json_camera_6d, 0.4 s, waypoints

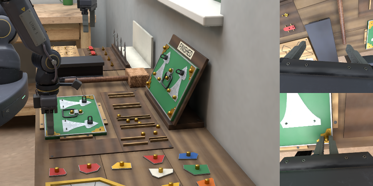R -275 112 1413, -1 95 32, 21 32 -93, 12. L -211 -277 1916, -1 95 32, -13 32 -94, 110. Base. Camera 590, 1 -95 -32
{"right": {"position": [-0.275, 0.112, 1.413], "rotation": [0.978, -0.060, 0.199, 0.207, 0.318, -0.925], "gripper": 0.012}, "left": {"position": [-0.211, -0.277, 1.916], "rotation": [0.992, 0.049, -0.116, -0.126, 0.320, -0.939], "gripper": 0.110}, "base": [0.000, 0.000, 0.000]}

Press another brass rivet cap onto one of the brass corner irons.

{"right": {"position": [-0.275, 0.119, 1.415], "rotation": [0.978, -0.060, 0.198, 0.206, 0.318, -0.925], "gripper": 0.000}, "left": {"position": [-0.211, -0.277, 1.917], "rotation": [0.992, 0.049, -0.116, -0.126, 0.320, -0.939], "gripper": 0.110}, "base": [0.000, 0.000, 0.000]}
